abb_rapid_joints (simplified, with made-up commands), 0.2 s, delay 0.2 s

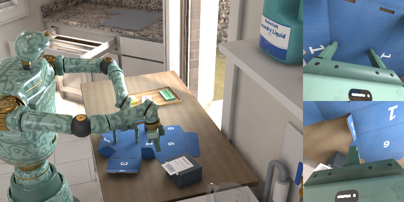R joints 94 8 -80 43 105 -101 65, 686 -119 70, 16 -1 -99, -1 100 -1, 0. L joints 99 14 -103 84 116 -84 6, 517 11 16, 0 -10 -99, 100 3 0, 94. Torso joints 259. Base. Camera 813 -1419 1057, -10 86 -49, 99 9 -3
T_ROB_R: MoveAbsJ [94.3,7.9,-80.0,42.8,104.7,-101.1,64.9], v10, fine, tool0;
T_ROB_R: g_MoveTo 0.0;
T_ROB_L: MoveAbsJ [99.1,13.5,-102.9,84.2,115.5,-84.0,6.3], v10, fine, tool0;
T_ROB_L: g_MoveTo 93.5;
Set_torso [258.7];
Set_base [0.0,0.0,0.0];

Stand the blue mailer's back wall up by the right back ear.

T_ROB_R: MoveAbsJ [93.3,3.3,-79.4,33.8,102.8,-98.2,57.4], v200, fine, tool0;
T_ROB_R: g_MoveTo 0.4;
T_ROB_L: MoveAbsJ [97.8,13.4,-103.4,84.1,113.4,-82.6,5.9], v40, fine, tool0;
T_ROB_L: g_MoveTo 94.2;
Set_torso [257.8];
Set_base [-0.1,0.0,0.0];
